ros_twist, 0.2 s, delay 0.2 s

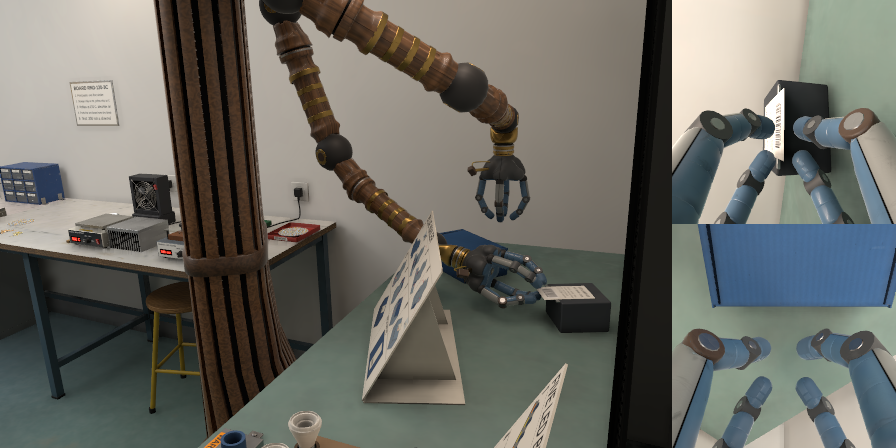R 696 86 158, 0 0 -100, 50 87 0, 44, tips 0 -32 179, 31 0 179, 0 32 179, -31 0 179. L 624 -301 76, 70 -67 -23, -66 -49 -57, 34, tips 0 27 179, 26 0 179, 0 -27 179, -27 0 179. Base. Camera 36 -1544 629, 9 96 -27, 99 -11 -5

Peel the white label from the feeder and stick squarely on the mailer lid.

right_twist: {linear: {x: 0.000, y: 0.000, z: 0.000}, angular: {x: 0.00, y: 0.00, z: 0.00}}
right_gripper: {position: 0.044}
right_thumb: {thumb_x: 0.000, thumb_y: 0.000, thumb_z: 0.000}
right_index: {index_x: 0.000, index_y: 0.000, index_z: 0.000}
right_middle: {middle_x: 0.000, middle_y: 0.000, middle_z: 0.000}
right_ring: {ring_x: 0.000, ring_y: 0.000, ring_z: 0.000}
left_twist: {linear: {x: 0.011, y: -0.051, z: 0.003}, angular: {x: 0.00, y: 0.00, z: 0.00}}
left_gripper: {position: 0.034}
left_thumb: {thumb_x: 0.000, thumb_y: 0.000, thumb_z: 0.000}
left_index: {index_x: 0.000, index_y: 0.000, index_z: 0.000}
left_middle: {middle_x: 0.000, middle_y: 0.000, middle_z: 0.000}
left_ring: {ring_x: 0.000, ring_y: 0.000, ring_z: 0.000}
cmd_vel: {linear: {x: 0.000, y: 0.000}, angular: {z: 0.00}}
